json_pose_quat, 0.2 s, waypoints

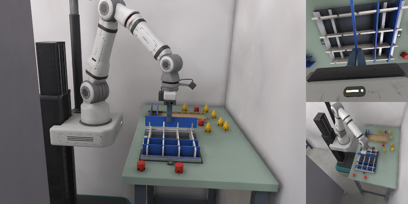R 433 -239 110, 0 1 -100, 0 -100 -1, 4. Camera 423 -1237 458, -6 96 -27, 100 6 2
{"arm": {"position": [0.433, -0.239, 0.110], "rotation": [0.005, -1.000, 0.001, -0.001], "gripper": 0.004}}

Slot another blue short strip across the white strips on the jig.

{"arm": {"position": [0.434, -0.249, 0.096], "rotation": [0.002, -1.000, -0.003, -0.001], "gripper": 0.000}}
